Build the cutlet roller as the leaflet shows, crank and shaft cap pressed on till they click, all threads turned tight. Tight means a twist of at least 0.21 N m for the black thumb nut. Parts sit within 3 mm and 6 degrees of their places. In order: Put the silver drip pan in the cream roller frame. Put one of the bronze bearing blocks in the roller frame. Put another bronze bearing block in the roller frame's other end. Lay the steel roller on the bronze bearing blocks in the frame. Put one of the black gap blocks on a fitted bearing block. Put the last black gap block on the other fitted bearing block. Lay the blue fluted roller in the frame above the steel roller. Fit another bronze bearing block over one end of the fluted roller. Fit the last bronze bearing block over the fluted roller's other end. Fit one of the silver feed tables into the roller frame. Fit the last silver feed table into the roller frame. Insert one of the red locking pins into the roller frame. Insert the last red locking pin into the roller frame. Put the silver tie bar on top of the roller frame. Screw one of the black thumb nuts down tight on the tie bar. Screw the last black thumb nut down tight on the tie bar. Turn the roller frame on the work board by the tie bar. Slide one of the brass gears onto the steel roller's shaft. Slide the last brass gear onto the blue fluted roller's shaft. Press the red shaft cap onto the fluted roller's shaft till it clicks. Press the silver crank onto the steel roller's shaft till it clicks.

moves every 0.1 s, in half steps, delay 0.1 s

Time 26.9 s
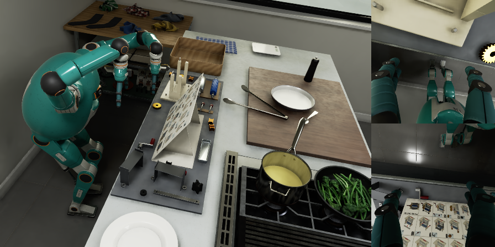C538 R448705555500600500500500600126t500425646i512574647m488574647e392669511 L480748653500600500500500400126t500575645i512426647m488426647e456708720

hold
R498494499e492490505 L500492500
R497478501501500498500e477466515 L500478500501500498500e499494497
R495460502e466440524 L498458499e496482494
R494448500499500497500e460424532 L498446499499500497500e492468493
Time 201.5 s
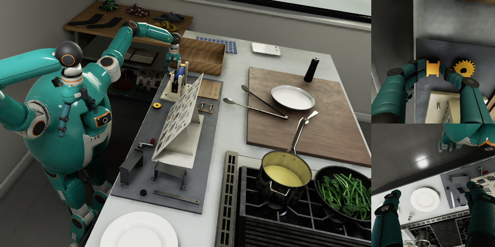C538 R431665455501600501543499590126t500425646i512574647m488574647e362634443 L504756706500600500599500489023t500520646i512480647m488481647e441676671

Lt500484494i500512496m500509496
Lt500480492i500515495m500513495
L501496498t500482493
L500490500
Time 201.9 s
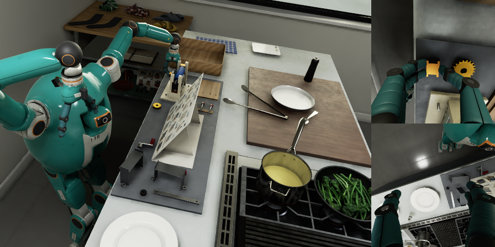C538 R431665455501600501543499590126t500425646i512574647m488574647e362634443 L504756706500600500599500489020t500518645i512481647m488481646e441676671

L500478500
L500462500
L500438500
L500416500500502500500
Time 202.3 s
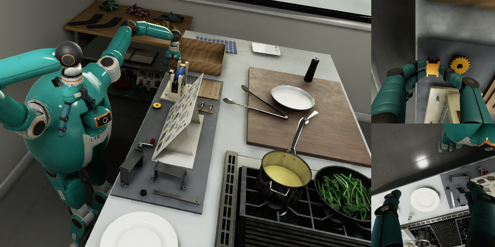C538 R431665455501600501543499590126t500425646i512574647m488574647e362634443 L504750706501600500599499489020t500518645i512481647m488481646e440675671

L500398500500508500500
L500384500500518500500
L503378499499530502500e508490495
L503376499499542502500e520492492
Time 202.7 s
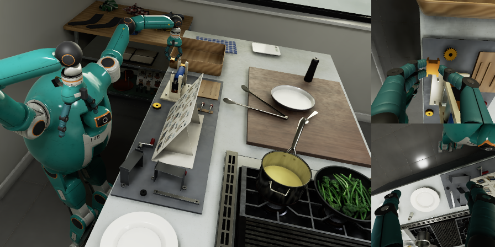C538 R431665455501600501543499590126t500425646i512574647m488574647e362634444 L504727706501600500598499479020t500518645i512481647m488481646e438672671

L502388488499552502500e522490491
L504406472499558502500
L506434449500562500500e500480494
L507462424500562500500e481474493
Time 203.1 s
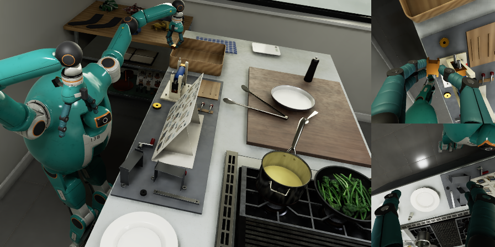C538 R431665455501600501543499590126t500425646i512574647m488574647e362635443 L504704702501600500582499443020t500518645i512481647m488481646e441670669

L508486403499560502500e474480497
L512504385499560502500e478494501
L511512376498560499500e484502503
L513516373497560501500e497506501
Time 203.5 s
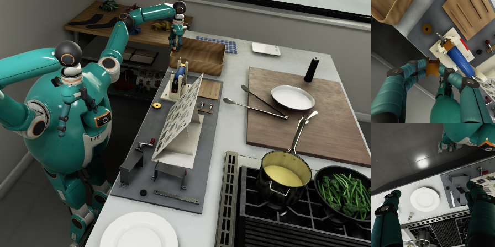C538 R431665455501600501543499590126t500425646i512574647m488574647e361634444 L506702680500600501549500413020t500518645i512481647m488481646e437666668

L512514374497560501500e510506502
L512514374498562499500e521508501
L509514382497558501500
L509512395497550501500
